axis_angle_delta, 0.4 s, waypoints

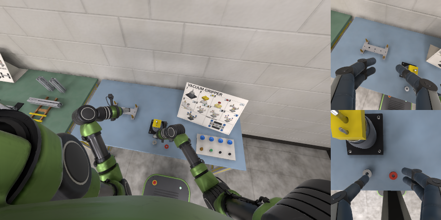R 399 78 87, 13 1 -99, 9 -100 0, 72, tips 0 -46 145, 12 42 144, -12 45 146. L 442 331 332, 60 13 -79, 20 -98 0, 43, tips 0 30 145, 12 -30 147, -12 -30 147. Base. Camera 99 13 969, 51 9 -85, 18 -98 0

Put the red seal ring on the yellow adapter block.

right position: -2.6 -2.8 -4.4; rotation: -0.24 0.95 0.21 7.9; gripper: 4.5; thumb: 0.0 1.2 -1.5; index: 0.0 -1.2 -1.3; middle: 0.0 -1.2 -1.5
left position: 0.0 0.0 0.0; gripper: 4.4; thumb: 0.0 0.0 0.0; index: 0.0 0.0 0.0; middle: 0.0 0.0 0.0
base: 0.0 0.0 0.0
